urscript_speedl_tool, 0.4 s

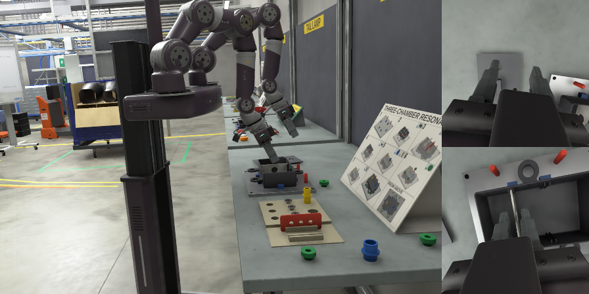R 173 327 1271, 43 90 0, 1 -1 -100, 20. L 287 278 1487, 42 91 -1, -1 0 -100, 50. Base. Camera 410, -1 21 98, 100 7 0

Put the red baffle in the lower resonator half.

speedl(in_tool([0.012, 0.201, -0.039, 0.01, -0.03, -0.01]), a=5) # right
rq_move(185) # right
speedl(in_tool([0.000, 0.000, 0.000, 0.00, 0.00, 0.00]), a=5) # left
rq_move(118) # left
set_base([0.000, 0.000, 0.000])
